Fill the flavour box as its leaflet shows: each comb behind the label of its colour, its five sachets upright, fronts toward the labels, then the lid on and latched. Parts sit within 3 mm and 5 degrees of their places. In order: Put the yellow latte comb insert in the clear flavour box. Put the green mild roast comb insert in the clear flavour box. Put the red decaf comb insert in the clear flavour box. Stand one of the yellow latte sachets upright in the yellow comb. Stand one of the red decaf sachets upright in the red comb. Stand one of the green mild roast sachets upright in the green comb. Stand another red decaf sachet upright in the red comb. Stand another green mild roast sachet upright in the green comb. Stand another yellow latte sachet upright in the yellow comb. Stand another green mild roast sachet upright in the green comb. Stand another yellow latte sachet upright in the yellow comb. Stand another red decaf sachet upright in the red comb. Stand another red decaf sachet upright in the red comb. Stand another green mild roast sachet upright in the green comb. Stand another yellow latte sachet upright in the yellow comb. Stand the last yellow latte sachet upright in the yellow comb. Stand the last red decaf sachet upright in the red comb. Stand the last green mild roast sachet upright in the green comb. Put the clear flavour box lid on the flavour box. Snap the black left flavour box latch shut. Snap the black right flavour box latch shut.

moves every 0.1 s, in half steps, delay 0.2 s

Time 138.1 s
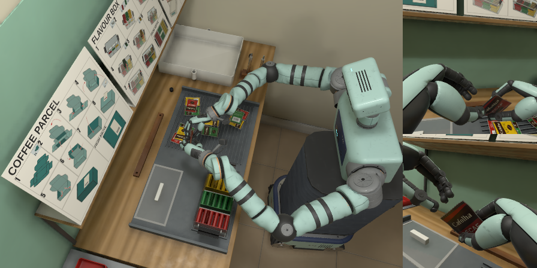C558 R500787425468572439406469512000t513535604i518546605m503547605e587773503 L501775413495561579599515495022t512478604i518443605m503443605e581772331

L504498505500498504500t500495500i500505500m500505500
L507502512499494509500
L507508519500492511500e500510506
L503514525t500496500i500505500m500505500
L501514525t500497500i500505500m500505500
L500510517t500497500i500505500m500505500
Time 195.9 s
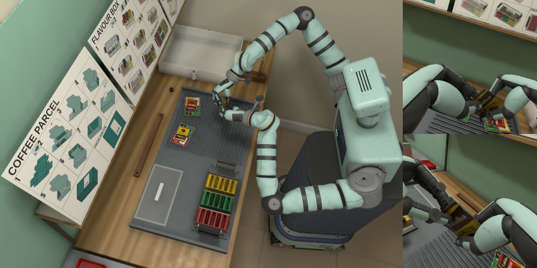C558 R531775457508587451401501486000t514528604i519537604m504539604e610715521 L534766449474550583595499530000t513469604i518457605m503455605e577778354

R502494499t500499500i501502501m500502500 L502494499
Rt500499499i501504501m500503500 L503492497
R501498504t500496500i502508502m500508501 L505488492
R499500513t500489500i501520501m500515501 L506484483
R495506526t499485500i501524501m500519501 L513474461
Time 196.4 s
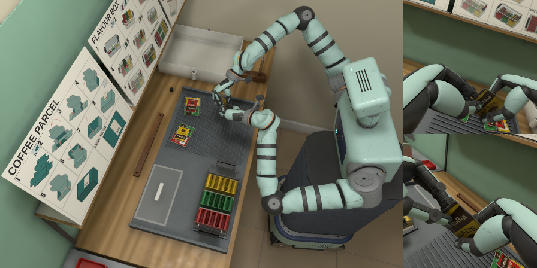C558 R531775457508587451401501486002t514525604i520538604m504542604e610715521 L534765449474550583595499530000t513469604i518457605m503456605e576778355

R494516536503496501500t499483500i499526500m499520501 L517466438496502501500
R510530537508480505500t499482500i500523499m499519500 L509474416483510500500
R529544536514464510500t500488500i497515499m499514500 L498488396468518499500
R539550530518454513500t500495500m500509500 L490496388460524500500m501503498
R544552526520448514500t500501500i498503500m500504500 L487502385455526500500
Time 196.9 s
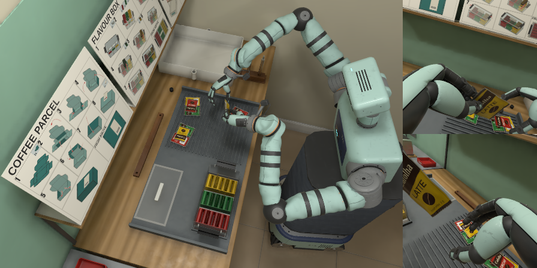C558 R531781466510589455403499476052t513504605i520570606m504569605e611724529 L536760433478557579597502526000t513469604i518457605m503456605e578773338

R546552526522446513500t500503500 L488512387452526499500
R546552526521448511500 L490524393452526499500
R547552527519448512500 L490546405452528499500
R548552527520448514500e504522509 L491566418452526499500
R548552527522448513500e504518509 L493578430455524500500
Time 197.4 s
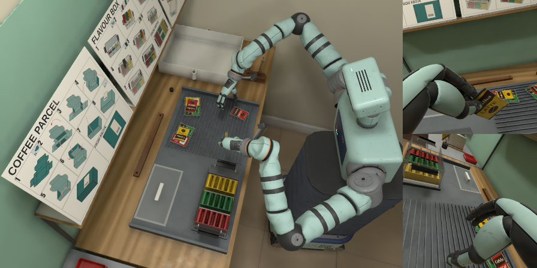C558 R542795473515596478423497437059t513503605i518575605m504575605e613734536 L534764405492583555600508502000t513469604i518457605m504456605e585765320

R546552526522448513500e501522508 L495584442460522500500
R545556524519450512500 L497580465474514499500
R541556523519454510500 L501572485489506500500
R529558515513470506500 L502566495
R515556505506486504500 L504560499498500501500
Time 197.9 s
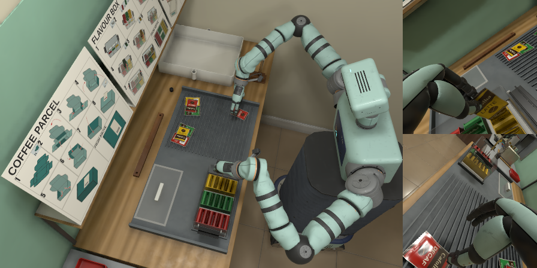C558 R554810482507600502462505408059t513504605i518575605m504575605e616740539 L532786387501597523598504479000t513469604i518457605m504456605e591771313

R505534502 L503536501
hold
R502498499 L502498499
hold
R504498499 L502498499
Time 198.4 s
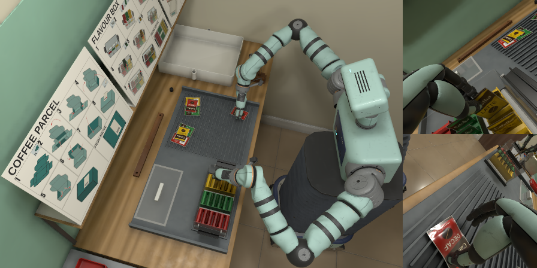C558 R558822484502600509475509404059t513504605i518575605m504575605e615744540 L532799387501598521598504478000t513469604i518457605m504456605e593778312

R503506501 L500506496504498500500
R501516502502500499500 L502516493506498500500
R501518502 L502518495t502493498i499505498
R503514501 L501516497
R504512505 L501508497498500501500
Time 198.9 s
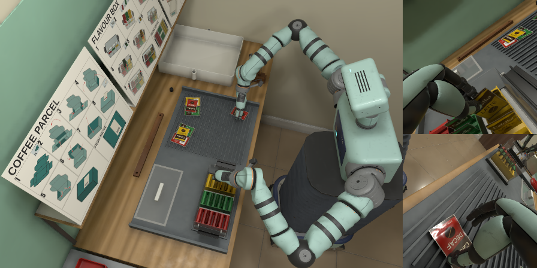C558 R558825484502599510475510404059t513504605i518575605m504575605e614746539 L531801386501597523598504479000t513469604i518457605m504456605e595780311

R505510509 L501500497494500502500
R505504507
hold
hold
hold
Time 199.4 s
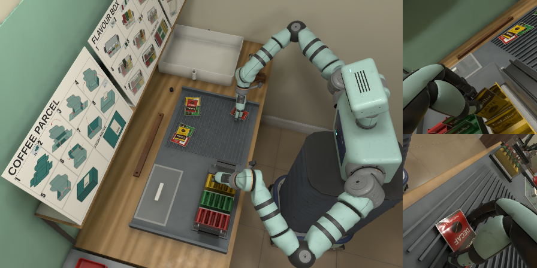C558 R558828486502600510475510404059t513504605i518575605m503575605e615747540 L531804386500598521598504479000t514469604i518457605m504456605e595780311

R501498497t500506500i500495500m500494500 L504498499498504501500
R502498493502500499500t500511500i500489500m500489500 L504500499496506501500
R501496491t500512500i500489500m500488500 L503502501496504500500
R500496494502500499500t500503500i500496500m501495500 L503504503496502500500
R500498494504500499500t500506499i500497499m501498499 L504506505493500503500
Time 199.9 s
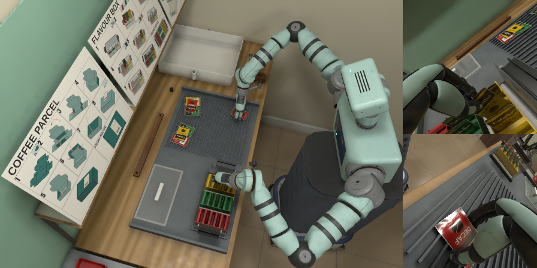C558 R558828485503599510475511404046t513510605i518568606m503570605e614747539 L531804385501598519597504476000t514469604i518457605m504456605e595780311

R501498491t500506499i500497499m501499499e488494490 L505506509489500504500
R501496491504500499500t500508499i500496499 L505504513486500503500
R501496491504500500500i500497500m500498500 L505502513484500504500
R501498491504500500500t500505499i500496500m500497500 L504502511485500506500
R501496491504500499500t500503500 L505500509489500504500
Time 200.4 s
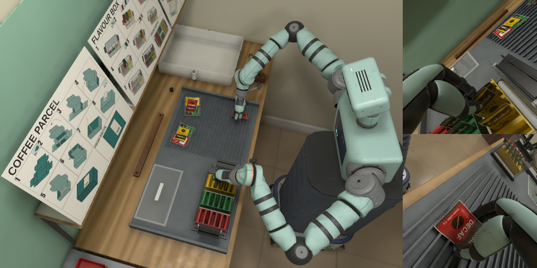C558 R557828483504599514475514404030t513519604i518562605m503563604e611746537 L532806388498600508597504476000t514469604i518457605m504456604e592780315

Rt500504500i500496500m500498501 L504498505493500503500
Rt500505500i500496500m500498501
Rt500506499i499495499m500497500
Rt500504500i500497500
Rt500501500i500499500m500499500
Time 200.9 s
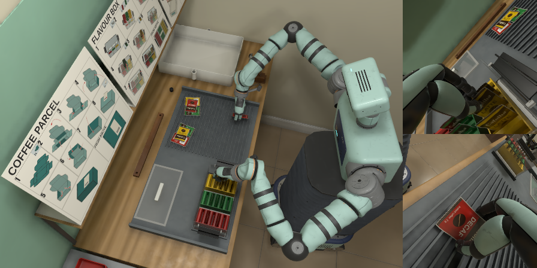C558 R557828482504599515475516405021t513524603i518557605m503559605e610745536 L532807389496600502597505475000t514469604i518457605m504456604e590780317

Rt500497501i500502501
Rt500496500i500503500m500501500
Rt500496500 L503498501
Rt500493501i500504501m500502501
Rm501502501
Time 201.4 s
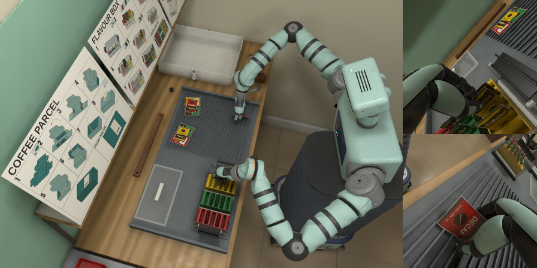C558 R557828482504599515475516404022t513523604i518557605m503559605e610745536 L532807389496600502597505475000t514469604i518457605m504456604e590780317

Rm501502501
Ri500501500m501502500
hold
Rm500502500
hold
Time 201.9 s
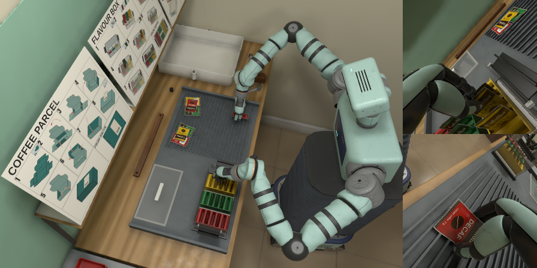C558 R557828482504599515475516405030t513518605i518560606m504560605e610745536 L532807389496600502597504475000t514469604i518457605m504456604e590780317

Rt500504500i500496500m500498500 Lt500494498i500504499m500501500
R502496499494500502500t500506500i500494500m500496500 L501496497t500498500i500501500
R502494499489498504500m500495500 Lt500501500i500499500m500499500
R504494500487498505500t500505500i500494500m500495500 Lt500502500
R504492500486500503500t500505500i500494500m500495500 L502496499t500502500i500498500m500498500
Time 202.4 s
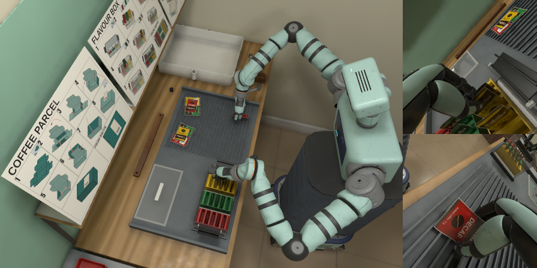C558 R557828482503599513475513404023t513521605i518557606m503558605e611746537 L532807389496600502597504475001t513469605i518456606m504456605e590780317

R503492501486500503500i500494500m500495500 Lt500502500i500497500m500497500
R501494502486500503500t500505500i500494500m500495500 L502494499
Rt500505500i500493500m500495500 L502486499i500496500m500497500
Rt500505500i500493500m500495500 L502474499t500499500i500496500m500497501
Rt500505500i500494499m500495500 L502458499
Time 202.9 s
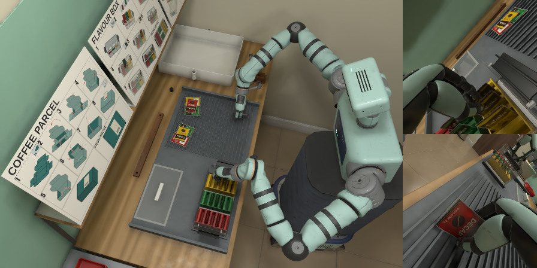C558 R557826482500600500475500403008t513529605i518548606m503550605e615749540 L532806389496600502597504475007t513472605i518453605m504453605e590779317

Rt499505500m500495500 L502446499
Rt500501500m500495500 L502440499
Rt500505498i500496499m500499499 L504442499t499500500
Rt501512495i499492497m500499498 L504464499
Rt502518492i499488495m500498497 L502486499
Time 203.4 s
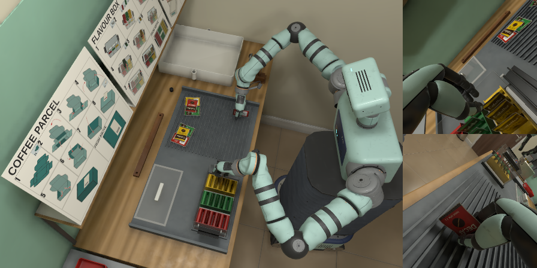C558 R557827482500600500475500403001t513530605i518543606m503545606e615749540 L532793389496600502597505475009t513471605i518450605m504450606e588771317

Rt502518493i498488495m500496498
Rt502516494
Rt503515494m501494498
hold
R500474496504498505500t505515494i502487494 L501490515505488490500t500505500i500495500m500495500
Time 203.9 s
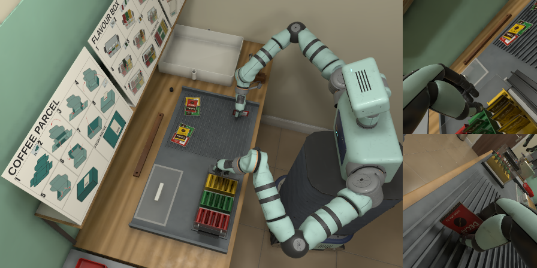C558 R557827482500600500475500403000t510534604i515543606m503546605e615749540 L532791389496600502597504475009t513471605i518450605m504450606e587770317

R496436491511494513500 L497478544513470472500t500507500i500494500m500493500
R490418480521488522500 L494468564517458460500
R482426470534482534500 L496464570518452457500
R478436463541480542500e476446470 L498466569520452456500e478470549
R477442462542478544500e472450466 L497468567521452458500e472458579
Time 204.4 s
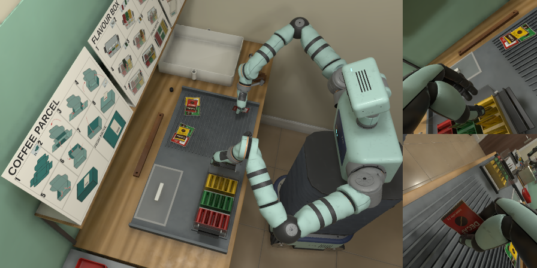C558 R554812479483597515483512402000t511533604i514543605m504545605e615740539 L532786402520597516598479503021t512478605i518444605m504444606e579761331

R478444459542476544500 L496468568518452457500
R477444462543476546500 L498466569519452459500
R478450463545478545500 L502470568521452458500
R476448464543478546500 L499468566521452458500
R476450464542476544500 L499470566519452459500
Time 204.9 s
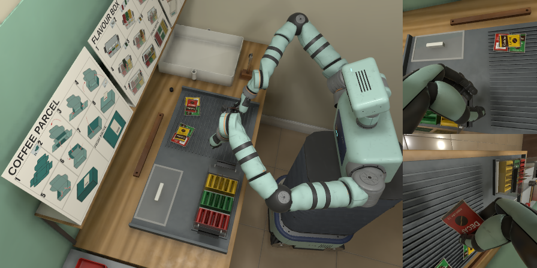C558 R546798471444573540491543410000t511533604i514543605m504544605e610730531 L531778420542579544575442533022t512478605i518444605m504443606e574751348

R477450466544476543500 L502470568519452459500
R477450466543478546500 L509480569518458463500
R475450467543478546500 L518496570514468474500
R481460473532482535500 L518504553509482484500
R493480488515492518500 L511502524504492494500
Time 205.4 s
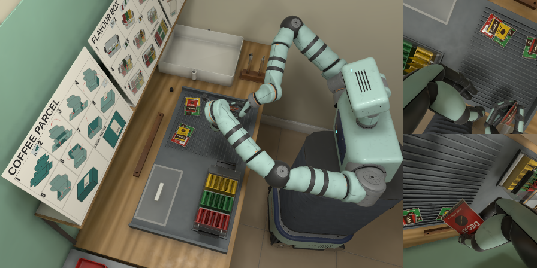C558 R538784462414524544484571431000t512533604i514543605m504544605e602726521 L532772440542553574530415544022t512478605i518444605m504443606e574745367

hold
hold
hold
hold
hold
hold
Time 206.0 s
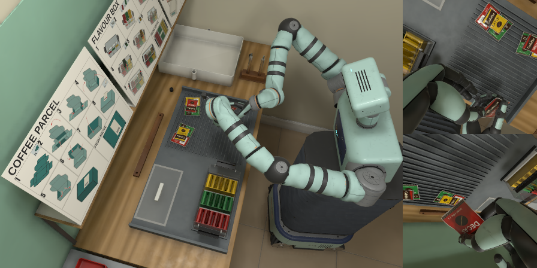C558 R536780459409509541479575438000t512533604i514543605m504544605e599725517 L533772446540549578523413543022t512478605i518444605m504443606e574746371

hold
L512492508486498507500t500494500i500505500m500506500
L520490518473498514500
L520500525479498512500i500506500
L517512523t500495500i500506500m500506500
L513512517t500495500i500506500m500506500
L507508506t500495500i500506500m500506500
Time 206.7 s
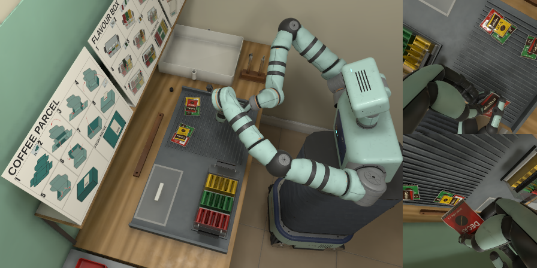C558 R536780459409509541479575438000t512533604i514543605m504544605e599725517 L536773449535561571528421554012t513473605i518448606m504449606e576742376

L504502500t500495500i500506500m500506500
R503496497 Lt500495500i500505500
Lt500497499i499503499m500501499
Lt501493497i499505498m500502498
Lt501491496i499505497
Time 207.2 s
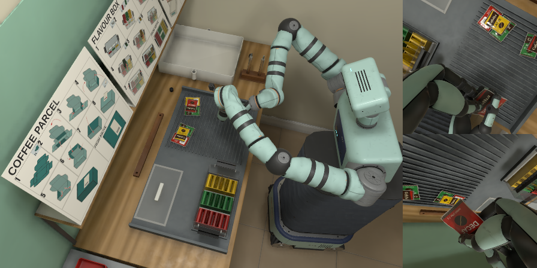C558 R536780459409509541479575438000t512533604i514543605m504544605e599725517 L537775452535561571528421555000t512468605i518455606m504456607e576743377

Lm500503498
Lt501490497i499507497m500504498 B500499501
Lt501491497i499507498 B504494510
B511486526
B517477543
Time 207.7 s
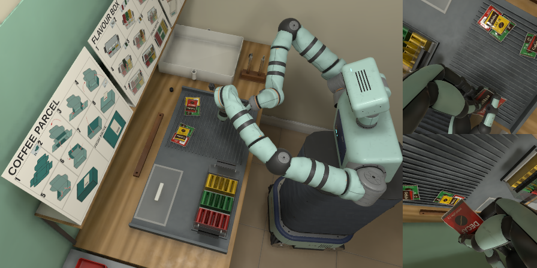C558 R536780459409509541479575438000t512533604i514543605m504544605e599725517 L537775452535561571528421555000t512467604i518456605m504456605e576743377

B522470555
B526466561
B526466561
B522469555
B517476543
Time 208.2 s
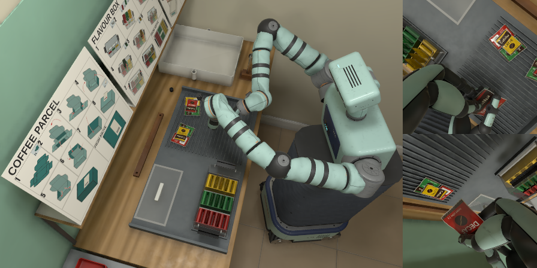C558 R519780447403509523491575435000t512533604i514543605m504544605e567725514 L522775440521561576517421559000t512467604i517456606m504456605e574743373

B511486526
hold
hold
hold
hold
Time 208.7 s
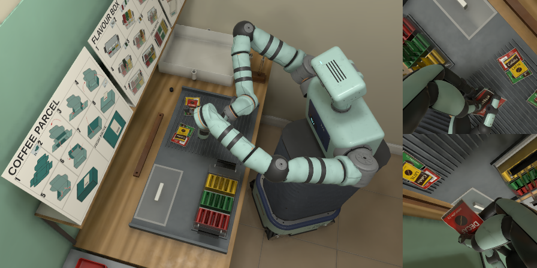C558 R510780438401509513499575434000t512533604i514543605m504544605e554725511 L514775431513561578511421561000t512467604i517456606m504456605e574743370

hold
hold
Rt503515494i502486494m500497498
hold
hold
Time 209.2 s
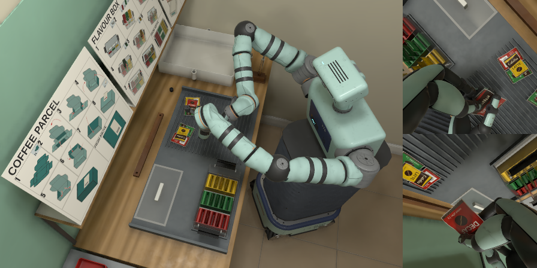C558 R511780438401509513498575434000t512533604i514543605m504544605e554725511 L514775432513561578511421561000t512467604i517456606m504456605e573743371

Ri500489495
Rt501509497i500493497m500498499
R502496499t500502500i499499500m500499500
Rt500499500i499501500m500501500 L504494499
R504494499t500499500i499501500m500502500
